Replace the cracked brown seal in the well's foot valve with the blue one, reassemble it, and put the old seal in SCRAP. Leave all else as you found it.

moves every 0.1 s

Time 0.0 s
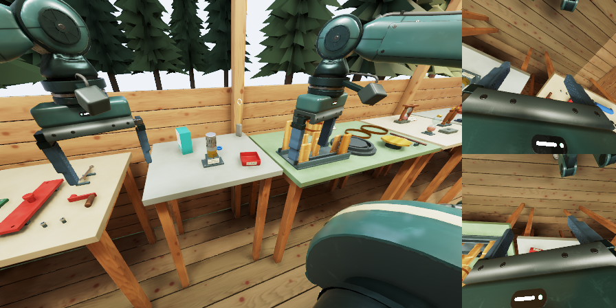C529 R544546339499600500418500443110e601500290 L440545317500600500418500443110e404504253

hold
hold
R501501500500502501500
R502504501499504503500e505508501
R503507502498506504500e509515504
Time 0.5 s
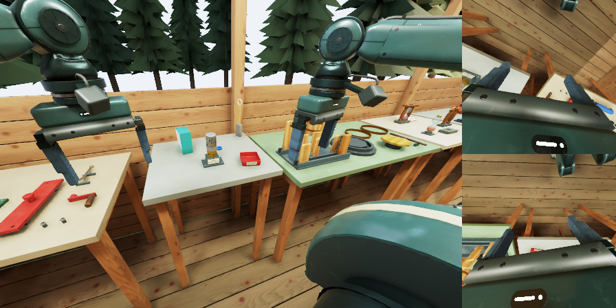C529 R545547339496600499415497447110e602501290 L440545317500600500418500443110e404504253

R504509503498509505500e511520505
R504512503497511507500e512524506
R501515503495512508500e513529508
R498518504494512508500e511534513
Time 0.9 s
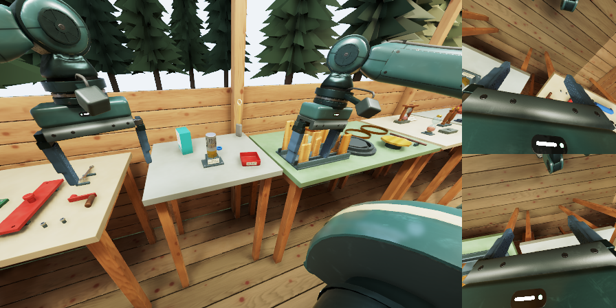C529 R546553340486599495409485462110e608512293 L440545317500600500418500443110e404504253

R494520505493513508500e509537516
R488521504492513508500e505539520
R482521504491512507500e500539524
R476521503491510505500e495539528
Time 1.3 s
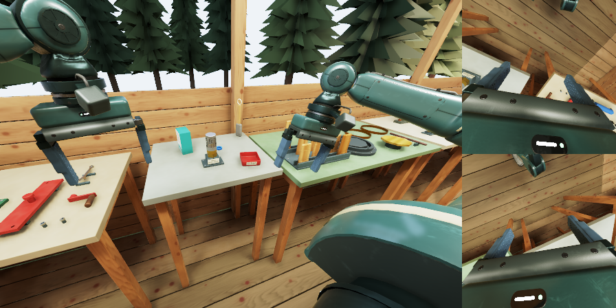C529 R541561342474596488406472480110e610528301 L440545317500600500418500443110e404504253

R470520502491509503500e489538533
R465517501492507502500e483531535
R461513499493506500500e477525536
R459510497494505497500e471518537 Le500500500
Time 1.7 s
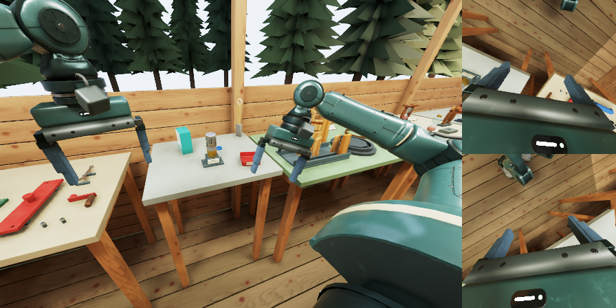C529 R524569342470593478405468495110e603542316 L440545317500600500418500443110e404504253

R458507496496504495500e467512538
R459502495499504493500e465502534 Le500500500
R462501493501504492500e464496531
R465498493504503491500e464489526 Le500499500
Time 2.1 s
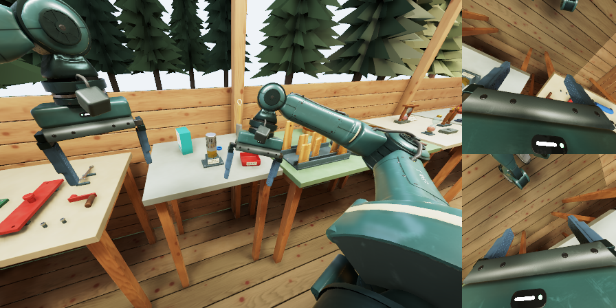C529 R507570340480596478402479501110e588544330 L440545317500600500418500443110e404504253

R469497494506503491500e464485522
R473496495507504491500e466482518
R478495496507504492500e471481513
R483495497508504493500e475480509
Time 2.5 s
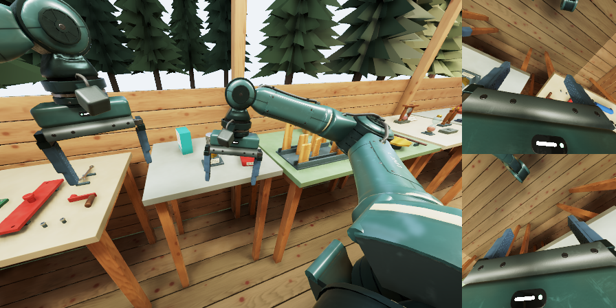C529 R496568338492599489400493505110e573537339 L440545317500600500418500443110e404503253

R486496497508504493500e479480506
R489496498507503495500e482484504
R493497499505503496500e488488502
R496498500503502498500
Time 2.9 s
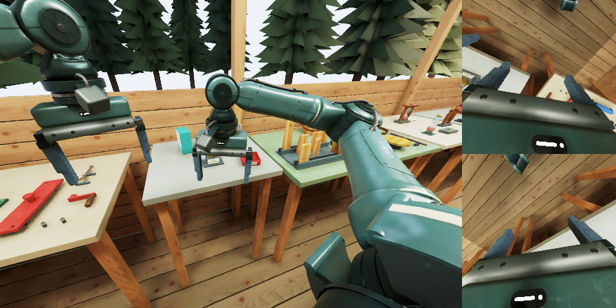C529 R492567337500600499400500509110e565529341 L440545317500600500418500443110e404503253

R498499500502501499500
R499499500
hold
hold
hold
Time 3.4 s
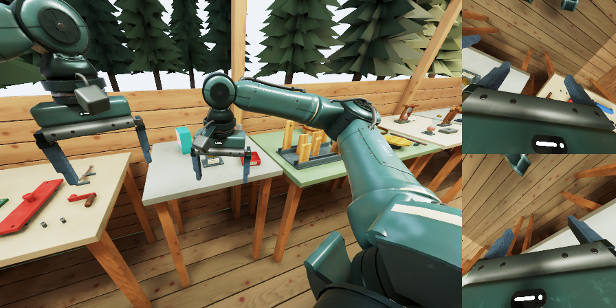C529 R491566337500600500400500510110e564528341 L440545317500600500418500443110e404503253

B502499499
B509496495
B520491488
B531486481
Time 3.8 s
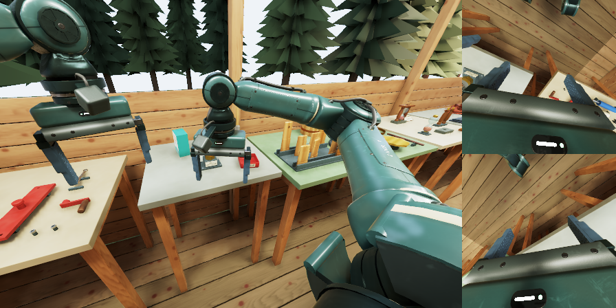C529 R491566337500600500400500510110e564529340 L440545317500600500418500443110e404503251

B541482475
B548478470
B554475467
B558473465
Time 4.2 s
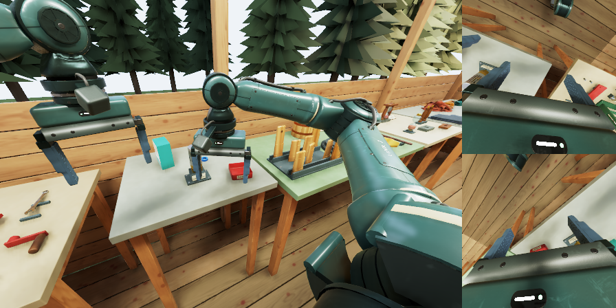C529 R491566337500600500400500510110e564529338 L440545317500600500418500443110e404503249

B559472464
B559472463
B556474465
B552476468
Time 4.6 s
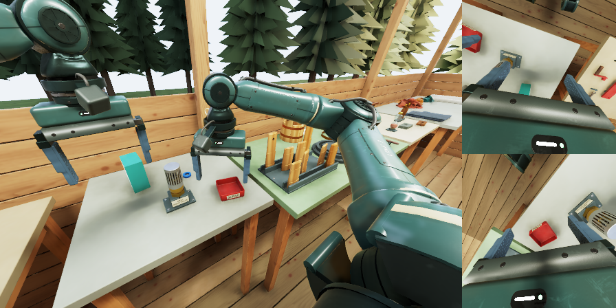C529 R491566337500600500400500510110e564528340 L440545317500600500418500443110e404503253

B545479473
B536484478
B526488484
B516493490
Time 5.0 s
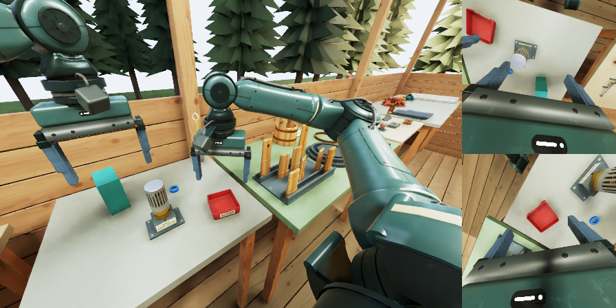C529 R491566337500600500400500510110e564529340 L440545317500600499418500443110e404503252

hold
hold
hold
hold
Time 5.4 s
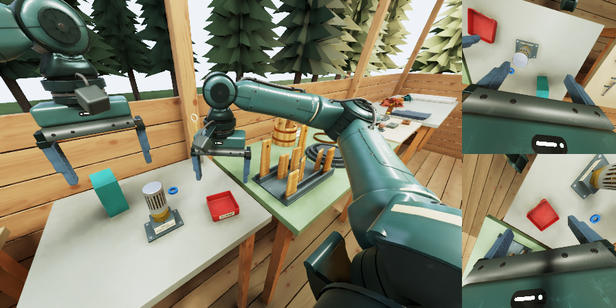C529 R491566337500600500400500510110e564529341 L440545317500600500418500443110e404503253

hold
hold
R496499499500503500463 L497503496502503501460
R491497498500506500500 L493507492504506503460
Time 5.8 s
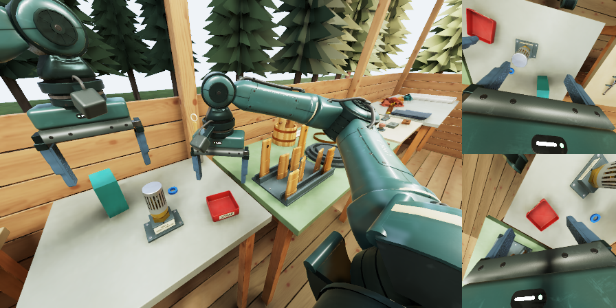C529 R490566337500600500401500511105e564528341 L440545316500600501417500444110e403503252

R482494496500512500500 L486513485509512505460
R473491494500518500500 L480518478513517507460
R462488492500525500500 L474523470517523507462
R454486490500531500500 L472527465521527507500e453520439
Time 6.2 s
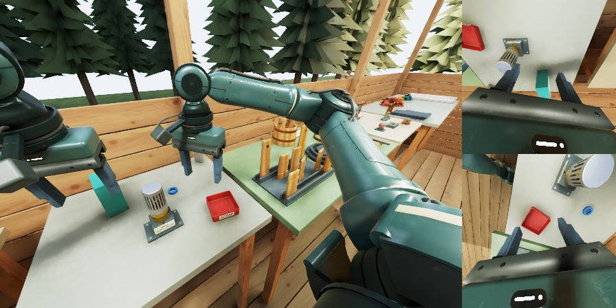C529 R477562334500600500409500542073e552524342 L430554306493597525404500471069e389507238

R450485489500534500500 L476525467520525505500e459525437
R449484489500535500500 L482521472516520503500
R454486490500532500500e456479489 L487514481511514501500
R461489491500527500500e465476485 L492509488506509500500
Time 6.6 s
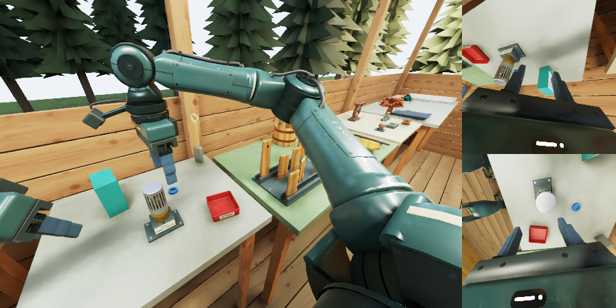C529 R456556329501600500439501579073e531516340 L423562296499588547400500497054e375518215

R471495494500520501500e475483488 L497504495503504500500
R480502496500514501500e483493493
R490508499500507501500
R496510500500503500500
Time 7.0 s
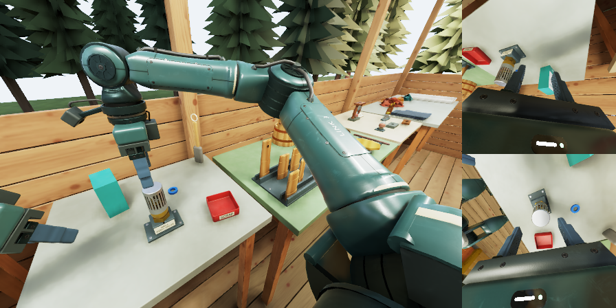C529 R449556328500600500454500589073e523511336 L422563295500588548400500499054e374520212

R499507500
hold
hold
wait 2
R500506501500502500500
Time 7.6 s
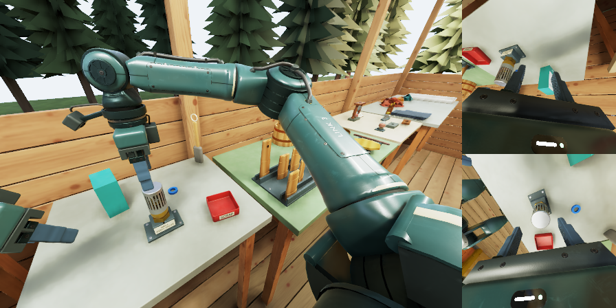C529 R449558328500600500455500589073e523512337 L422563295500588548400500499054e374520212

R500513501500504500500
R500522502500505500500
R499528503500505500500
R499531502500504500500
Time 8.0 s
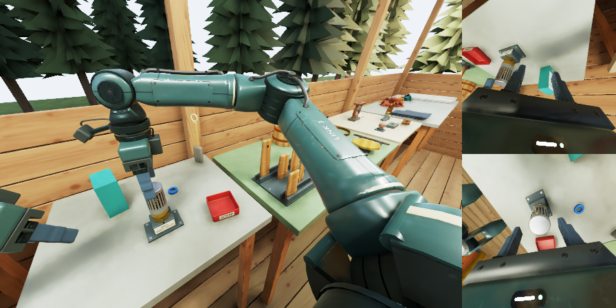C529 R448567329500600500461500592073e523516338 L422563295500588548400500499054e374520212

R500530501
R500525500
R500517500
R500508500
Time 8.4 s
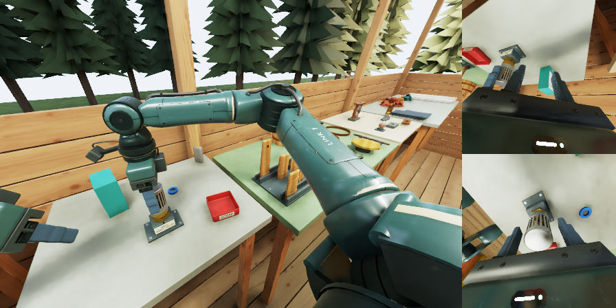C529 R448577329501600500462500593073e523521340 L422563295500588548400500499054e374520212

hold
hold
R500500500500500501461
hold
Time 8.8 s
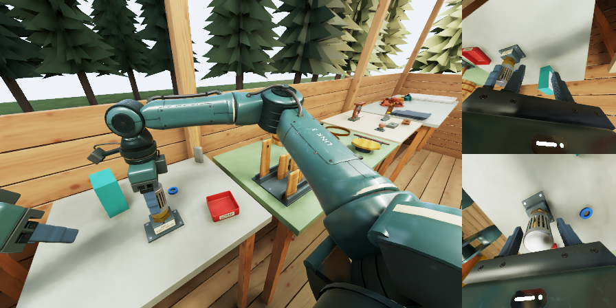C529 R448578329500600500462500593064e523521340 L422563295500588548400500499054e374520212

R500500500500500500500
hold
hold
hold
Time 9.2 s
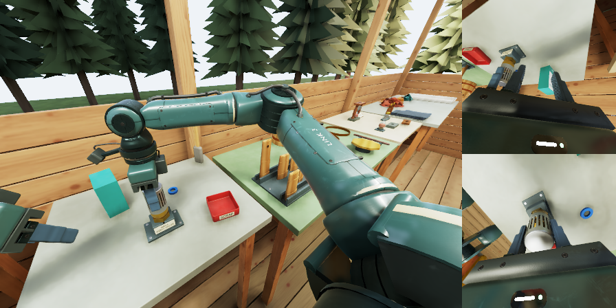C529 R448578329500600500462500593045e523521340 L422563295500588548400500499054e374520212

L500500500
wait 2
R500500501500477500500e500500500
R500500501500454500500
R500500501500443501500 L500500500
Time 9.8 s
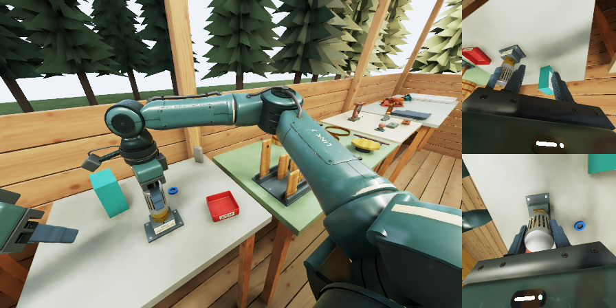C529 R448578329500600500428500569045e523522340 L422563295500588548400500499054e374520212

R500500501500442501500e500507502
R500500501500442501500
R499500501500442501500
R499500501500442501500e501507502
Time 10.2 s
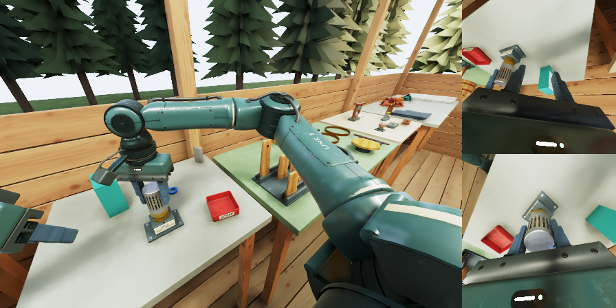C529 R449578329501600500400501492045e522525341 L422563295500588548400500499054e374519212

R499500501500442501500
R499500501499443501500
R499499501499443501500e500504501
R499499501499443501500
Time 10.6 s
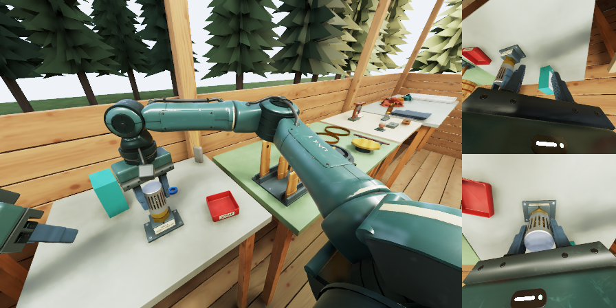C529 R449578329501600501439501421045e522527342 L422563295500588548400500499054e374519212

R498499501499442501500
R498499500499442501500
R498499500499443500500e500505501
R498499500499443500500
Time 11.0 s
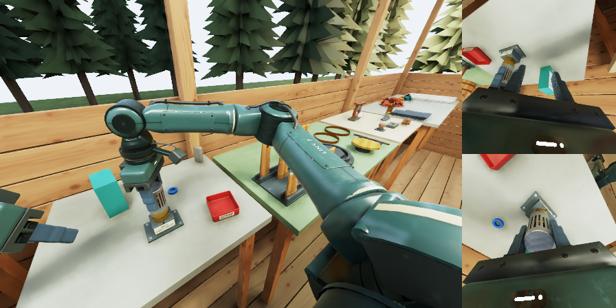C529 R449578329500600501518501402045e522530342 L422563295500588548400500499054e374520212

R498499500499443500500e499502500
R498499500499443500500
R499499499499443500500
R499499499499442499500
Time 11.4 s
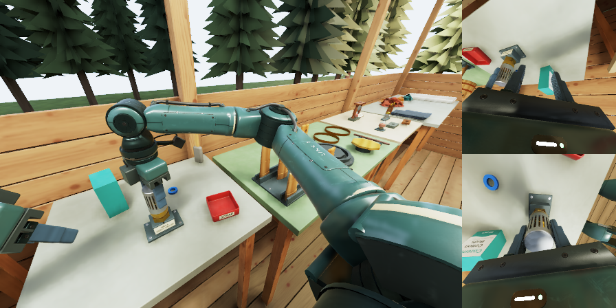C529 R449578329499600501585501447045e522532342 L422563295500588548400500499054e374519212

R499499499499443499500e498503500
R499499499499443499500
R499499499500442499500
R499499499500442499500e499503500
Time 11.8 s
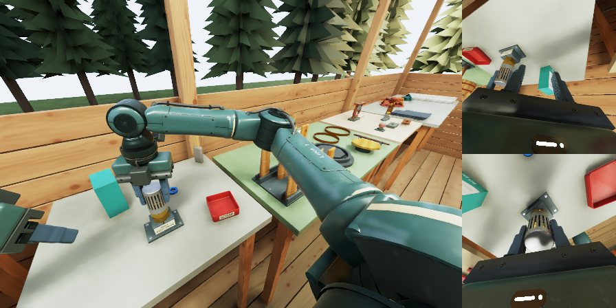C529 R449578329499600500598501518045e522534343 L422563295500588548400500499054e374520212

R500499499500443499500
R500499499500443499500
R500499500500443499500e499502500
R500499500500443500500
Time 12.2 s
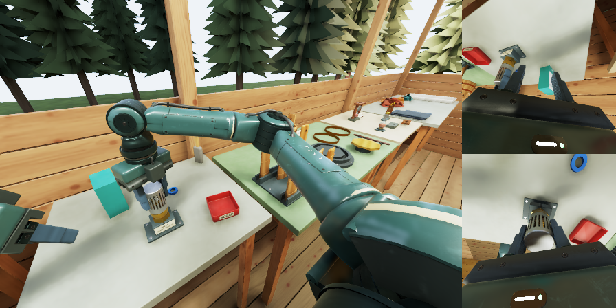C529 R448578329500600500543501590045e522536343 L422563295500588548400500499054e374520212

R500499500501447500500
R500499500501466500500
hold
hold
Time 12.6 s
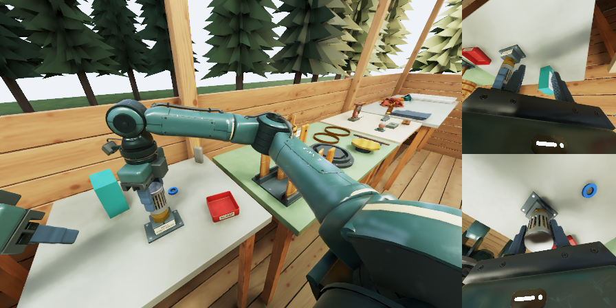C529 R448578329500600500505500600045e521537343 L422563295500588548400500499054e374520212

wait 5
R501498500501500500510
R501498500501500500508
R500499500
hold
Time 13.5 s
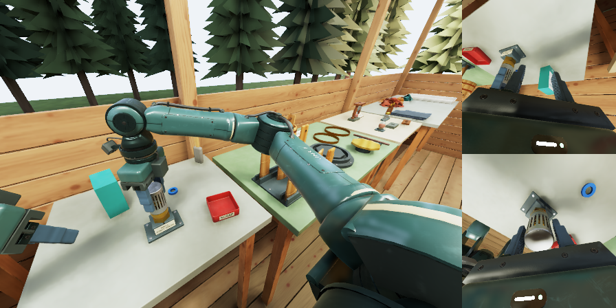C529 R449577329500600500505500600053e521537343 L422563295500588548400500499054e374520212

R500501500500512500500e499496499
R500500500500535500500
R500500500500551500500
R500500500500556500500e501496500
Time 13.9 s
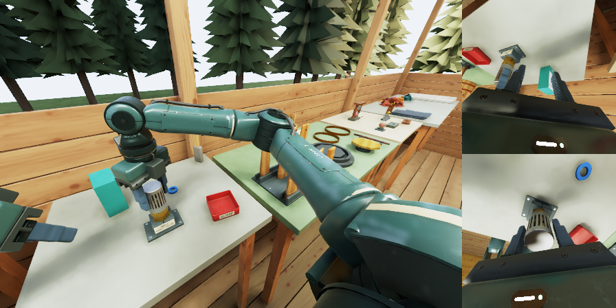C529 R448577329500600500547500589053e522535343 L422562295500588548400500499054e374519212

R500500500500556500500
R500500500500556500500
R500501500499556500500e502496500
R500500500499556500500
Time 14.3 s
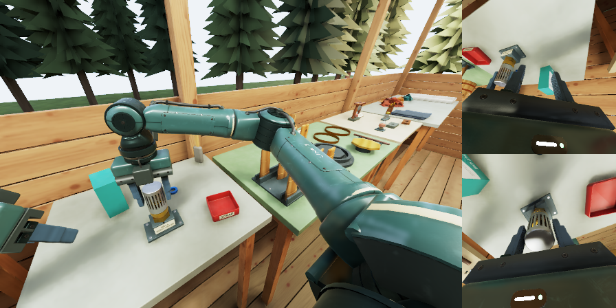C529 R448577329500600500597500526053e522534343 L422563295500588548400500499054e374519212

R500499500500557500500
R500500500500557499500
R500500500500557499500e500494499
R500500500500556500500
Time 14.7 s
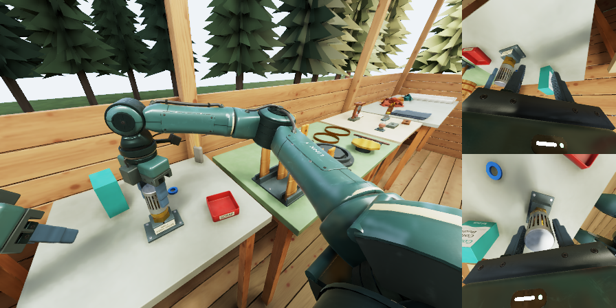C529 R449577329500600500584500445053e522532342 L422563295500588548400500499054e374520212

R500500500500556500500
R501500500500556500500e500494499
R500500500500557500500
R500500500500557500500
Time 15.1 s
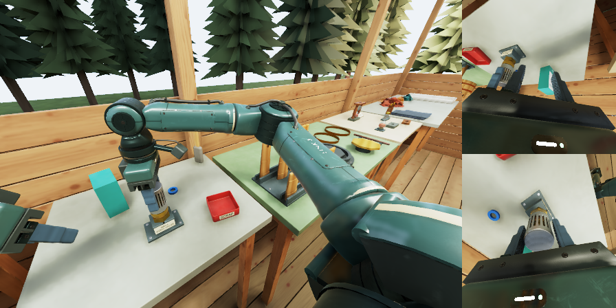C529 R449577329500600501516501401053e522530342 L422563295500588548400500499054e374519212

R500501500499557500500
R500500500500556500500e501494499
R500500500500556499500
R500499499500557500500e500491498
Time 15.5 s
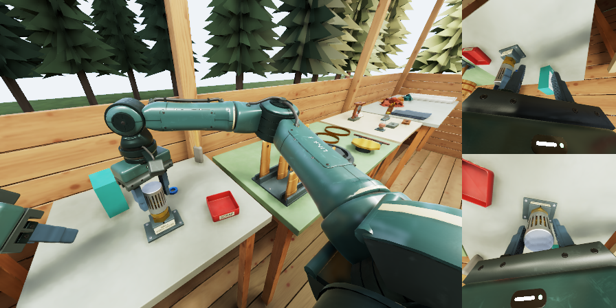C529 R449577329500600500437500422053e522528342 L422563295500588548400500499054e374519212

R500500500500557500500
R500500500500557500500
R500500500500557500500
R500500500500556500500e501492498
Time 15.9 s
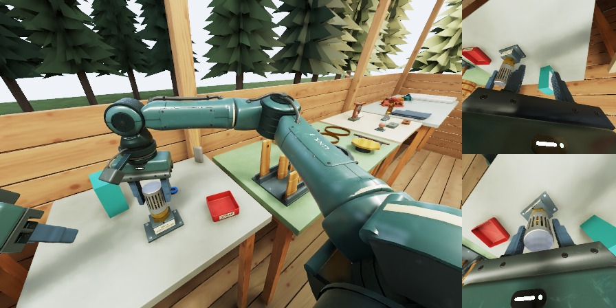C529 R449577329500600500400500495053e523525341 L422563295500588548400500499054e374519212

R500500500500556500500
R500500500500556500500
R500500499500556500500e500492498
R500500499500556500500
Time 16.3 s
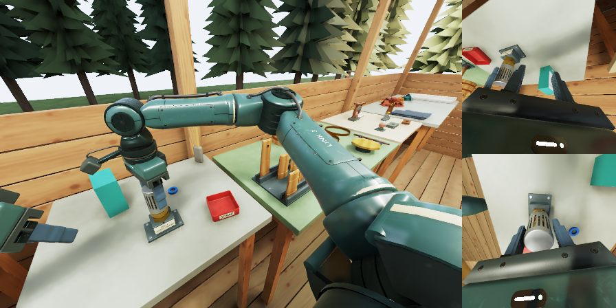C529 R449577329500600500429500571053e523522340 L422563295500588548400500499054e374519212

R500500500500544500500
R500500500500522500500
hold
R500500500
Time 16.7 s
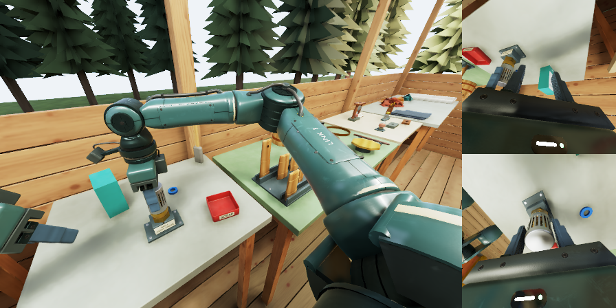C529 R449577329500600500463500593053e523521340 L422563295500588548400500499054e374520212

R500500500500499500483
hold
R500500500500500500500
hold
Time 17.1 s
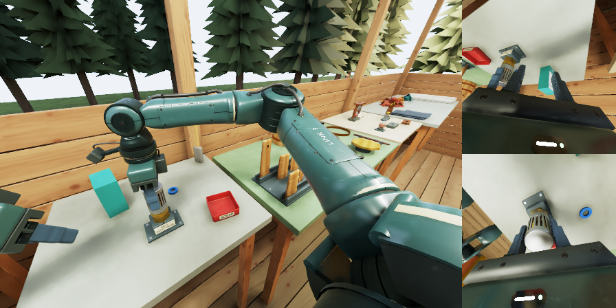C529 R449577329500600500462500593045e523521340 L422563295500588548400500499054e374520212

R500500500500488500500
R500500500500465500500e500503501
R500500500500449500500
R500500500500444500500
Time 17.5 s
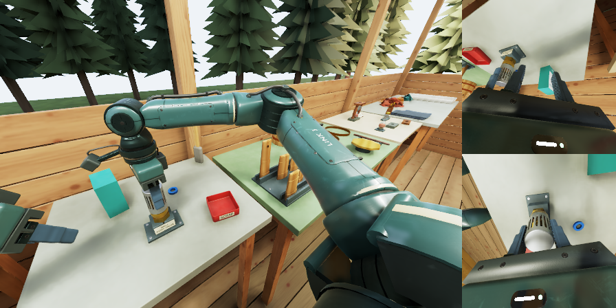C529 R449577329500600500427500568045e523522340 L422563295500588548400500499054e374520212

R500500500500444500500e501507502
R500500500500443500500
R500500500500443500500
R500500500500444500500e500505501
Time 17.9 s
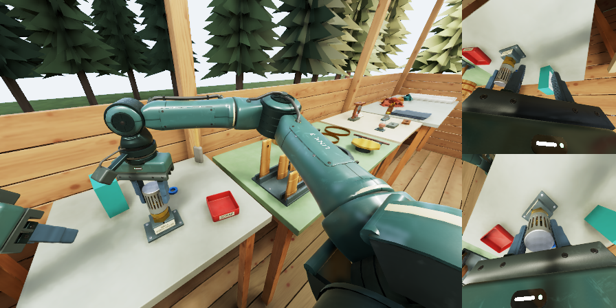C529 R449577329500600500400500502045e523526341 L422563295500588548400500499054e374519212

R499500500500443500500
R499500500499444500500
R499500500499443500500e499505501
R499500500499444500500
